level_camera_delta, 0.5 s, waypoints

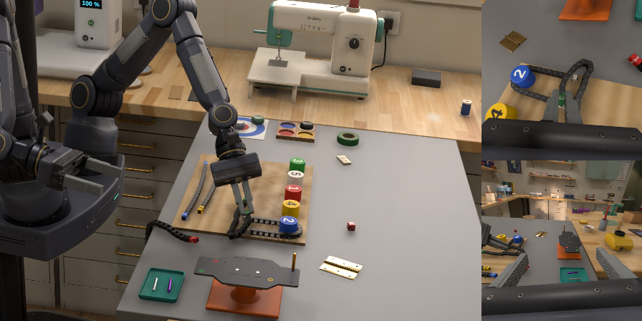R -215 720 1406, 97 16 -20, -17 -16 -97, 110. L 73 868 1594, 30 68 -67, -95 26 -15, 9. Camera 1789, 3 42 90, 100 -7 0

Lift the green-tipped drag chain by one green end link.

R559509524511498515471 L515451541497479515491
